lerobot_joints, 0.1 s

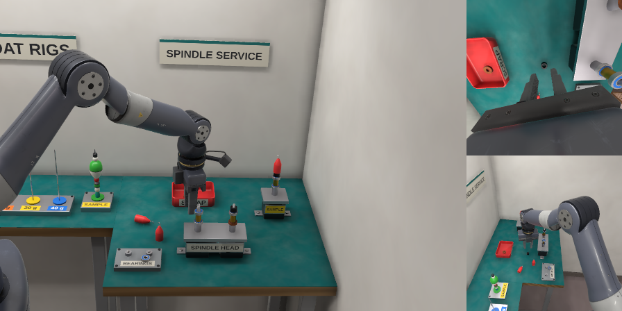R joints -18 54 63 0 63 21, 593 175 76, -1 -1 -100, -5 -100 1, 28. Torso joints 490. Base. Camera 186 -1042 921, 34 81 -48, 93 -36 6
{"j1.pos": -18.2, "j2.pos": 54.2, "j3.pos": 63.4, "j4.pos": -0.2, "j5.pos": 62.9, "j6.pos": 21.4, "grip.pos": 26, "t1.pos": 489.6, "forward.pos": 0.0, "left.pos": 0.0, "turn_left.pos": 0.0}

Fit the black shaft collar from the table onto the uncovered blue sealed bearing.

{"j1.pos": -18.3, "j2.pos": 56.5, "j3.pos": 64.4, "j4.pos": -0.1, "j5.pos": 59.5, "j6.pos": 21.3, "grip.pos": 26, "t1.pos": 489.6, "forward.pos": -0.1, "left.pos": 0.0, "turn_left.pos": 0.0}
